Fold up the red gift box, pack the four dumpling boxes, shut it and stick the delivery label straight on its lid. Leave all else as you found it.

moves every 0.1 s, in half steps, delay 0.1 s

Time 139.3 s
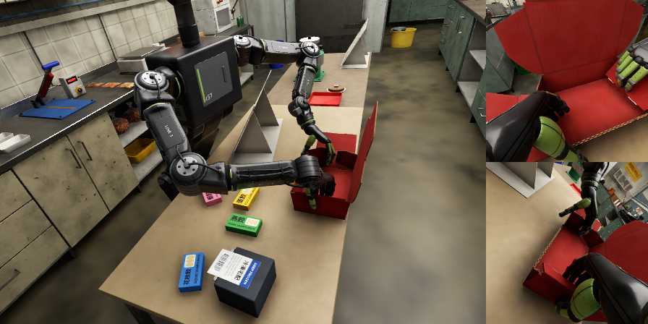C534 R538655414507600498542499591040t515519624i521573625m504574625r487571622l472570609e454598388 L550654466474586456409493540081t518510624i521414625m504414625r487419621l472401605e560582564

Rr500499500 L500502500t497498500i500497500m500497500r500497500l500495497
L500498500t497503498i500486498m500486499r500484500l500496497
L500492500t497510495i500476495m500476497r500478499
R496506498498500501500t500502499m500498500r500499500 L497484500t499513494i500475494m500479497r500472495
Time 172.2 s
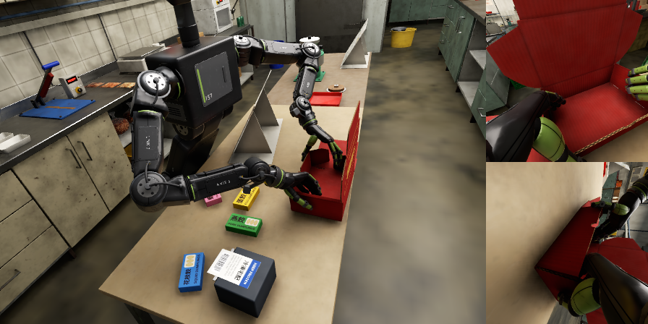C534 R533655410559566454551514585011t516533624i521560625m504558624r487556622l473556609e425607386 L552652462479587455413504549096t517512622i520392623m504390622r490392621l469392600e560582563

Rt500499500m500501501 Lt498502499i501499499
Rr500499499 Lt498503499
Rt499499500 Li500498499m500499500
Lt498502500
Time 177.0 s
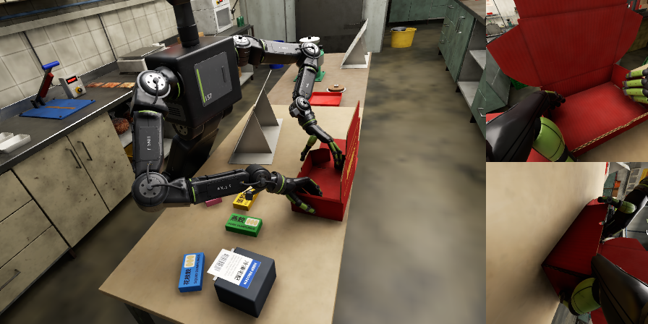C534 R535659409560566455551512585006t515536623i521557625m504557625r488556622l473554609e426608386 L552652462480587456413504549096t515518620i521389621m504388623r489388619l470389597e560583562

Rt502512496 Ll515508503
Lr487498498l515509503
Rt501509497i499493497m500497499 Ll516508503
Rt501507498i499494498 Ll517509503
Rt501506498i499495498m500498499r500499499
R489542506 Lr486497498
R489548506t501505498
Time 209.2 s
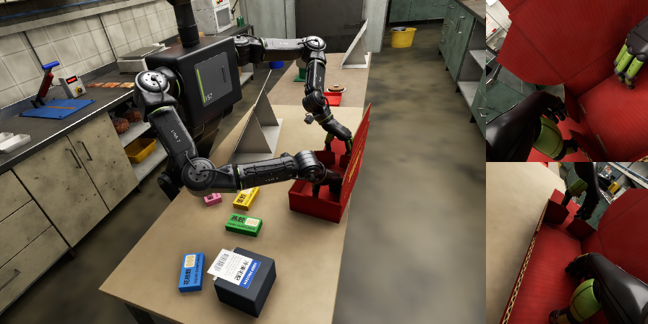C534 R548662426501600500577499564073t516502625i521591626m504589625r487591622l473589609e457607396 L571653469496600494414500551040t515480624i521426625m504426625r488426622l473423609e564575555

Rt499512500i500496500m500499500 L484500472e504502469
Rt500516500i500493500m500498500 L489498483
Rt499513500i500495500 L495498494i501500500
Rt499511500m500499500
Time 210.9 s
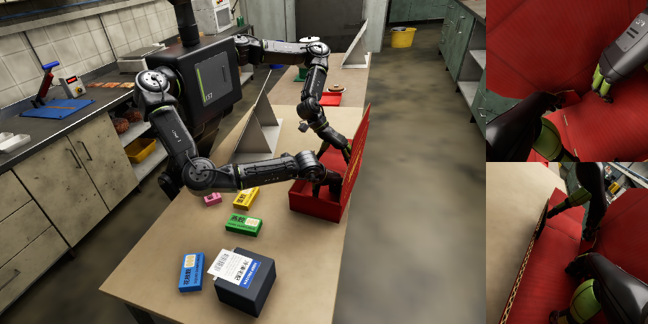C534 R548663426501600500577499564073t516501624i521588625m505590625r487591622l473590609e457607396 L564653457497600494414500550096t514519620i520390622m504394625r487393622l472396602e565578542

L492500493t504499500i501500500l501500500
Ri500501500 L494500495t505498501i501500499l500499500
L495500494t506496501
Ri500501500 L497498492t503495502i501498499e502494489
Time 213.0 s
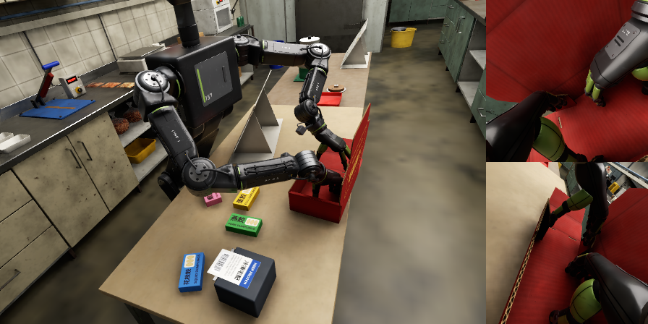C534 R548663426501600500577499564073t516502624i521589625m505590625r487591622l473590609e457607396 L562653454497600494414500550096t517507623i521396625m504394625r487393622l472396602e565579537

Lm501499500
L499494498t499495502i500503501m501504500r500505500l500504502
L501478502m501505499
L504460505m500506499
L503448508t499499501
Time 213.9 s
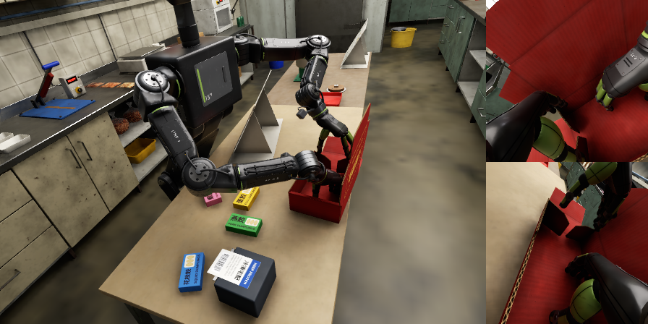C534 R548663426501600500577499564073t516502624i521589625m505590625r487591622l473590609e457607396 L563640457497600494415500552088t516503625i521399626m505400625r487398622l472399604e566572543

L516490538499532496500e493482566
L517496542499536496500e488486570
L518496544499536496500t500501500e485482569
L518498544499536496500
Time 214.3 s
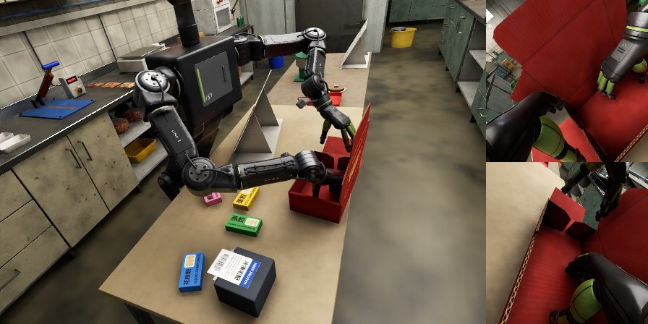C534 R548663426501600500577499564073t516501624i521589625m505590625r487591622l473590609e457607396 L567637466499600494431504572093t515507625i521399626m505398626r487398622l472399604e564567557

L519498541499536496500
L519498541501536494500
L517496542501536494500
L517496542499536496500
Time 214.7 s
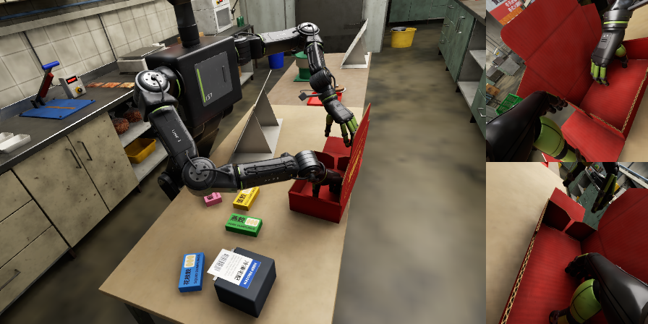C534 R548663426501600500577499564073t516501624i521589625m505590625r487591622l473590609e457607396 L572637475501600493453507588094t515507624i521399626m505398626r487398622l472399604e560564570

L515496536499532496500
L510496520499518496500
hold
hold
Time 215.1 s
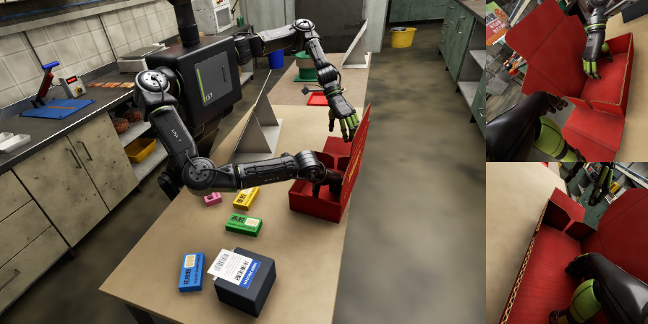C534 R548663426501600500577499564073t516501624i521589625m505590625r487591622l473590609e457607396 L575636481503600492469509595094t515507624i521399626m505398626r487398622l472399604e557561577

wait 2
Ll501502501
Lt500501500i498499500m499510499r500504500
Lt501502500i497497499m499531491r500522497l502513505
Lt500504499i495496498m501550470r501554477l504541500
Lt500504499i495496498m502545458r502556453l507559477
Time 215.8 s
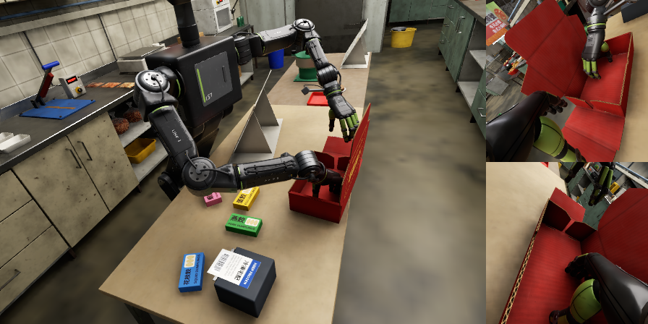C534 R548663426501600500577499564073t516501624i521589625m505590625r487591622l473590609e457607396 L575636481503600492469509595089t515508624i520398625m504411624r487405622l473403606e557561577

Li497498499m503526463r503535450l505546455
Ll503519457
Ll500501476
Lm500500494l500498493
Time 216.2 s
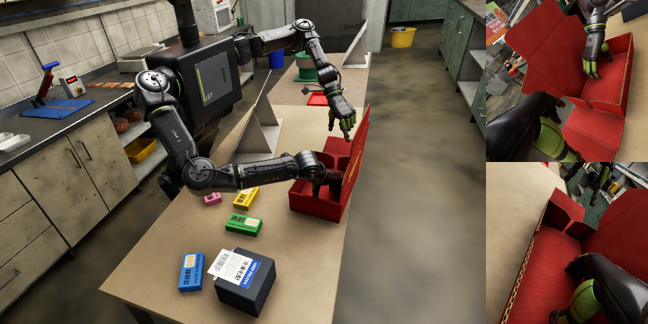C534 R548663426501600500577499564073t516501624i521589625m505590625r487591622l473590609e457607396 L575636481503600492469509595071t515512623i515396624m506456580r490460570l479463568e557561577

L498500501500504500500t500492501i500508501r500500498l500499497
L502504506498512501500t500484501i500512502m500500497
L507506510498520501500t500485500i500512501
L508506511498524501500t500488495i500506499e498506504
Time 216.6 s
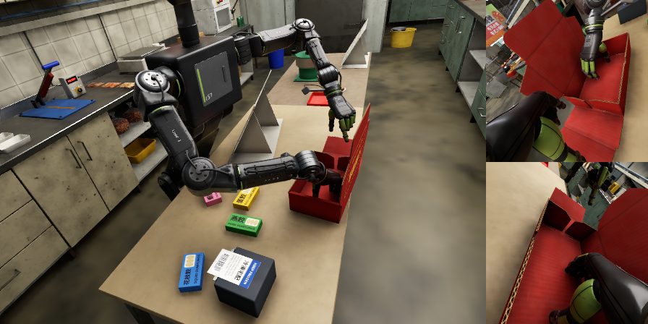C534 R548663426501600500577499564073t516501624i521589625m505590625r487591622l473590609e457607396 L575637482502600491473509596059t515504624i515404627m506456574r490460566l478461560e557560577

L508508511500526500500t500489488i500502498
L507508512500526500500t501489484i500506490
L506506511498526501500t500493489i500510484
L508506511497524500500t501495493i501510483
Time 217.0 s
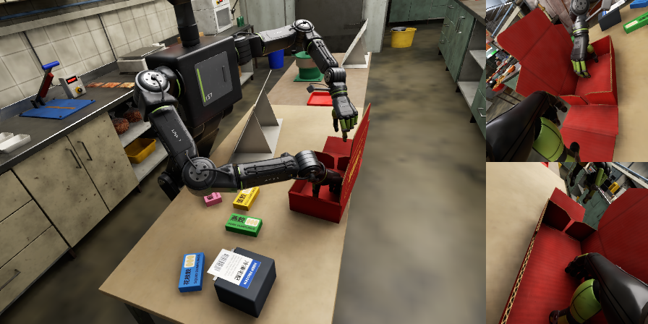C534 R548663426501600500577499564073t516501624i521589625m505590625r487591622l473590609e457607396 L577639485501600490491510599038t516487614i515412624m506456575r490460566l478461560e557562578

L508508511497524500500t499499498i500503497
L508508511498526501500t500491497i500505502m500500498r500500498l501500498
L507508510498526501500t500498499i500500499m500500499r501500500l501500500
L507506510497526500500t501494498i501505495m500500498r500500499l501500499
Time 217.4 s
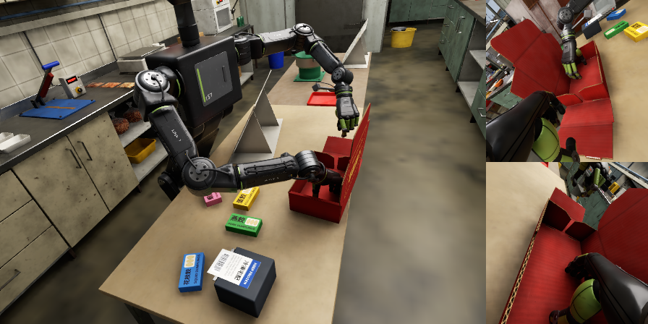C534 R548663426501600500577499564073t516501624i521589625m505590625r487591622l473590609e457607396 L579640488498599489509511599028t516482607i515422613m506456574r490460566l478461559e556566578

L506506511497524500500t501493498i502508494m500500497r500500497l500500497
L508506511497524500500t501490497i502510496l500500497
L508506511500524500500t500506501i500497499m500500502r500500502l500500501
L508508511500524500500i499493501r500500502l500500502
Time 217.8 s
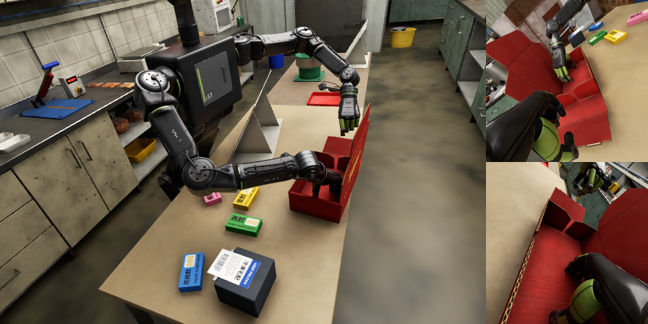C534 R548663426501600500577499564073t516501624i521589625m505590625r487591622l473590609e457607396 L581642490496599487528513595015t517473605i517431607m506456571r490460563l479461557e557569576

L508508511498526501500r500500502
L508508511498526501500r500500501l500500501e510504477
L507506510500520500500
L504502505500510500500
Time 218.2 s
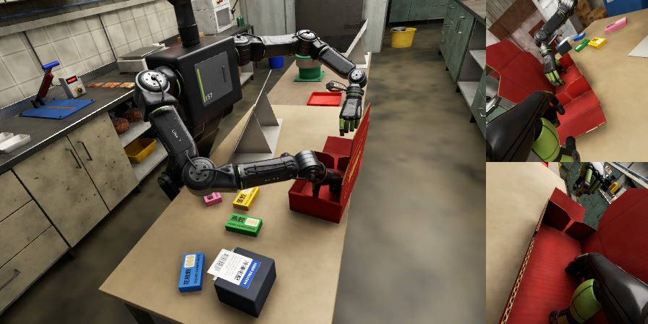C534 R548663426501600500577499564073t516501624i521589625m505590625r487591622l473590609e457607396 L583644493493599487545514588027t517482606i516424608m506456574r490460565l479461559e559571572

L498498501500504500500
L497498500
hold
L499508498498500501500
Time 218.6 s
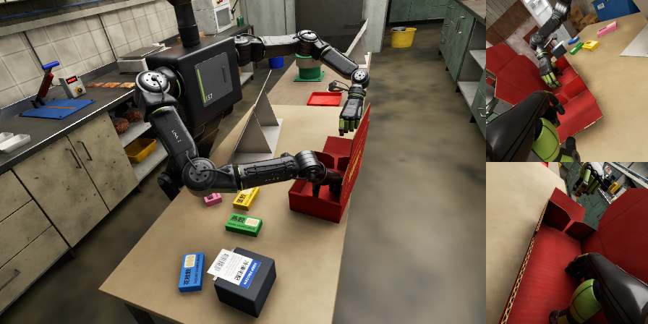C534 R548663426501600500577499564073t516501624i521589625m505590625r487591622l473590609e457607396 L584645494493599488550514586027t516483607i516424608m506456574r490460566l478461559e560571570

L500538497491500504500
L498558494488500507500
L491552484489500506500
L485526474491500504500e496534488
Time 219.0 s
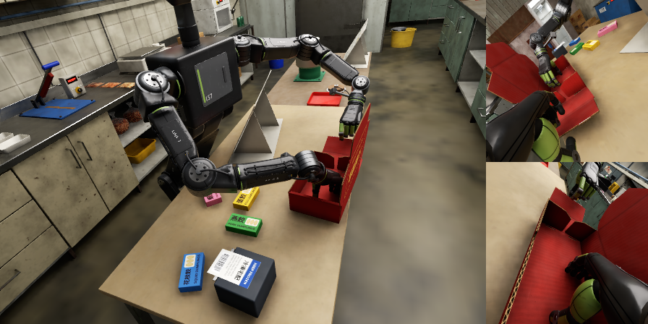C534 R548663426501600500577499564073t516501624i521589625m505590625r487591622l473590609e457607396 L584650493490598484549519585027t516483607i516424608m506456574r490460566l478461559e560576568

L483496471491498504500e493526500
L482472473489498506500e493514508
L483450475484500509500e494506509
L483438475483500511500e494504512
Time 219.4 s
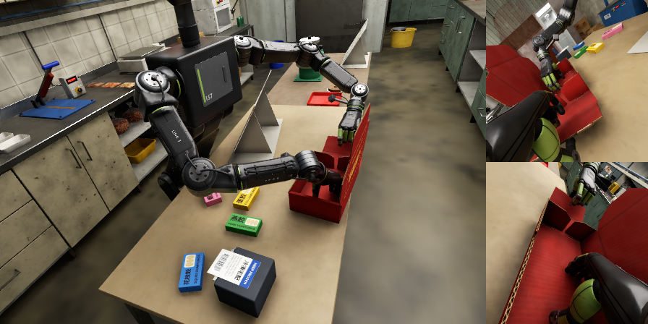C534 R548663426501600500577499564073t516501624i521589625m505590625r487591622l473590609e457607396 L581653487486596475548528583027t516483607i516424608m506456574r490460566l479461559e559582567

L480434467486500508500
L473436458489500506500
L469440446492500503500
L465450441497500502500
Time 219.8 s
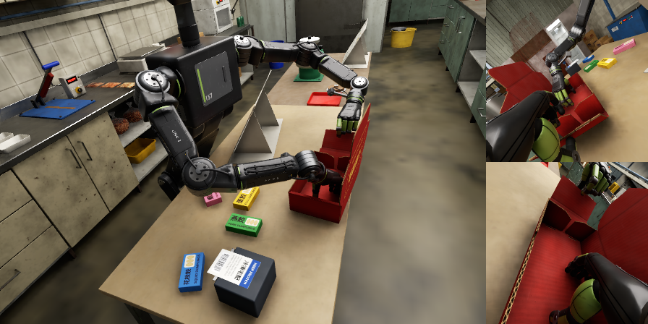C534 R548663426501600500577499564073t516501624i521589625m505590625r487591622l473590609e457607396 L577641481481592466546539580028t516483607i516424608m506456574r490460566l479461559e558581569

L460462435
L458472432502500499500e515492466
L458482429503500498500e515490461
L458492429505500496500e515496453
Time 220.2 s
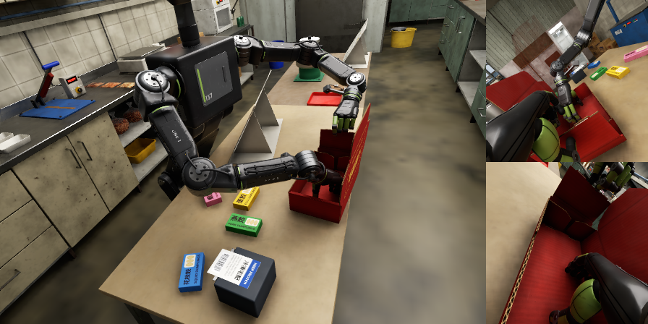C534 R548663426501600500577499564073t516501624i521589625m505590625r487591622l473590609e457607396 L568631466479591464546541579028t516483607i516424608m506456574r490460566l479461559e560579564

L458504432505500496500e512500453
L460510435505500496500t499499500e511500449
L465518441506500495500e508504448
L472520453505500496500e506502455
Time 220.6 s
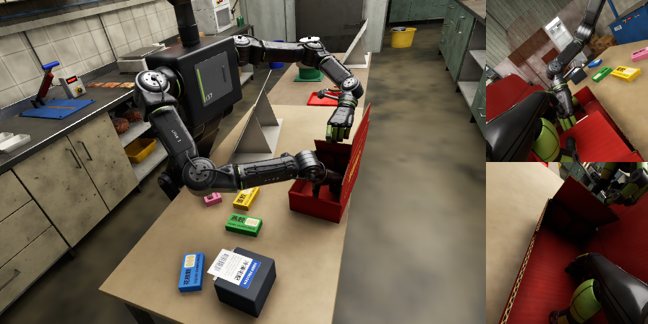C534 R548663426501600500577499564073t516501624i521589625m505590625r487591622l473590609e457607396 L561631453481593467546538580028t516483607i516424608m506456574r490460566l479461559e563579553

L483512475503500498500e503500475
hold
L497500500
L500496507
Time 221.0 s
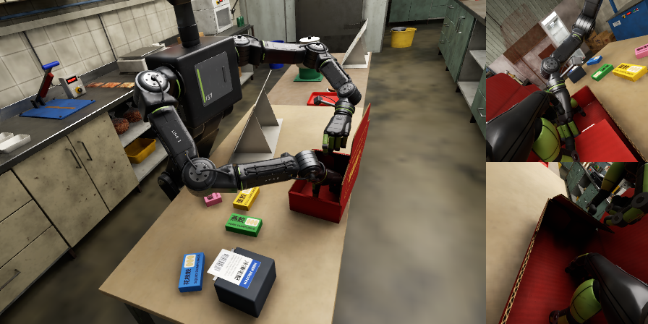C534 R548663426501600500577499564073t516501624i521589625m505590625r487591622l473590609e457607396 L556634445483594471547534581027t515482606i516424608m506456574r490460566l479461559e564579547

L515484529t501501500
L526472548500498500500
L530460550502494499500
L523448540506488498500
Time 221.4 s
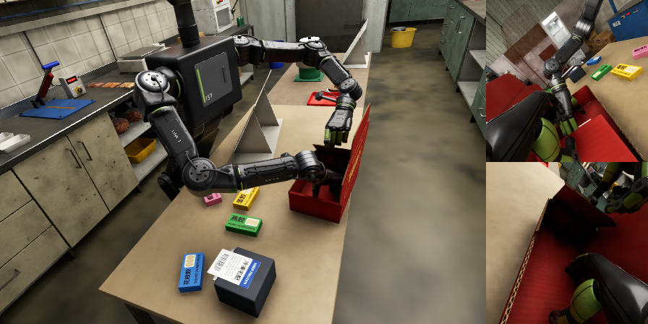C534 R548663426501600500577499564073t516501624i521590625m505590625r487591622l473590609e457607396 L559632449483594471547534581027t516482606i516424608m506456574r490460566l479461559e564577553

L514436525509482496500e500446533
L505438514509480496500e499442526
L501462504506488498500e498470514
L500486500e500492503
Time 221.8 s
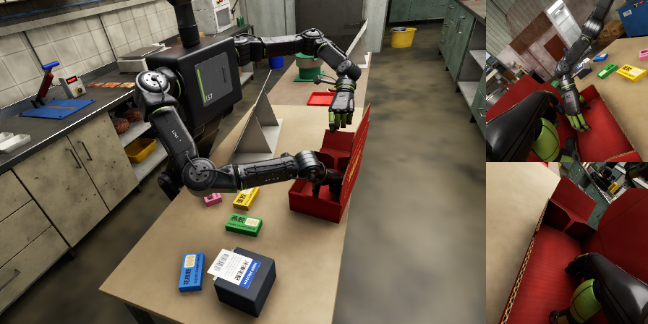C534 R548663426501600500577499564073t516501624i521590625m505590625r487591622l473590609e457607396 L563619457489596474538529588028t516483606i516424608m506456574r490460566l479461559e563567561

hold
hold
hold
Lt501502506i499495508m500500507r500500502
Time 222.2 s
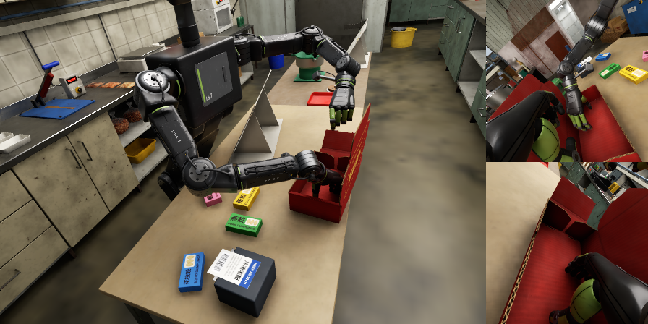C534 R548663426501600500577499564073t516501624i521590625m505590625r487591622l473590609e457607396 L564617458489596474536528589028t516483606i516424608m506456574r490460566l479461559e563566561

Lt503510514i500485516m499492528r500502516l501503508
Lt500520516i502476515m498466546r497483545l500497531
Lt497525511i505478508m498442542r496453553l496470547
Lt498520503i503487501m499446522r496439538l492438535
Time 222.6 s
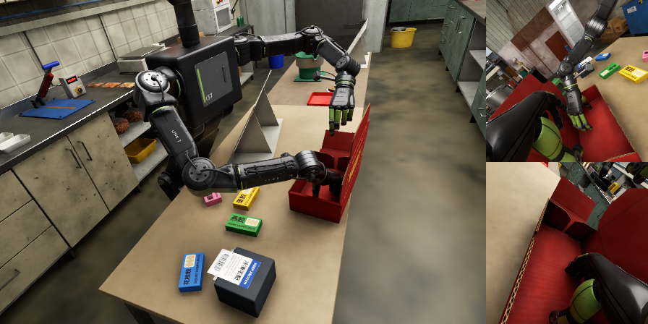C534 R548663426501600500577499564073t516501624i521590625m505590625r487591622l473590609e457607396 L564617458489596474536528589061t518497622i517403624m504439613r489456598l480463580e563566561

Lt499510500i503495500m500468505r500453513l491440513
Lt499504499m500488499r501476500l497465497
Lt499501500m500496500r501488498l501489496
Ll501495497
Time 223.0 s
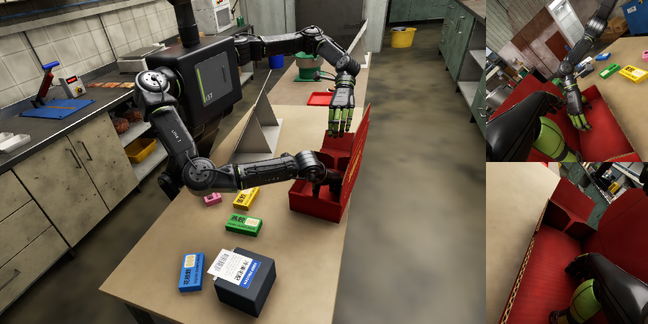C534 R548663426501600500577499564073t516501624i521590625m505590625r487591622l473590609e457607396 L564617458489596474536528589096t516512623i520395624m504395625r487400623l471400605e563566561

hold
L503500510503498498500
L517506542510496493500
L529510574514494489500
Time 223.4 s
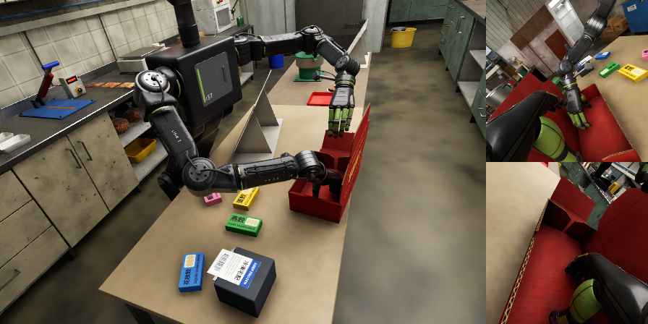C534 R548663426501600500577499564073t516501624i521590625m505590625r487591622l473590609e457607396 L564618460491597476536526590096t515512623i521396625m504393625r487393622l472398603e563566562

L535512589517494487500
L535514589517494487500
L536514586517494487500e478486550
L536514586519494485500
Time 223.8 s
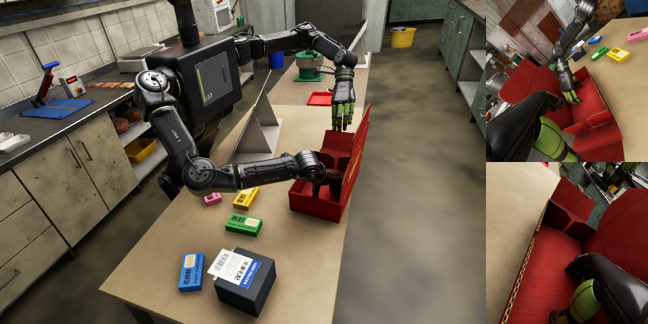C534 R548663426501600500577499564073t516501624i521590625m504590625r487591622l473590609e457607396 L572621479501599488533511594096t515512623i521396625m504394625r487393622l472398603e559564574

L536512586520494487500
L536514586519494488500
L536514586517494487500
L532516581517494487500
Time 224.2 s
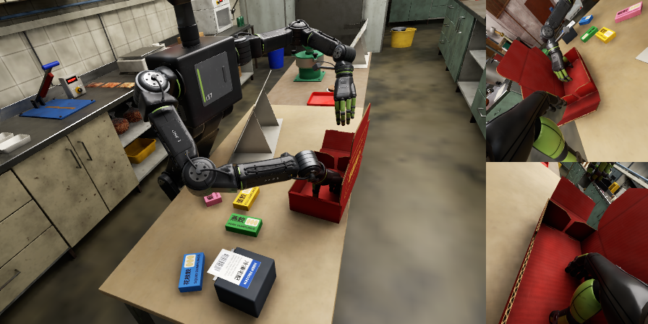C534 R548663426501600500577499564073t516501624i521590625m505590625r487591622l473590609e457607396 L581624499511599501529495596096t515512623i521396625m504394625r487393622l472398603e553562584

L523524560514496489500
L514536537511498494500
L503546513
L495550494502500499500
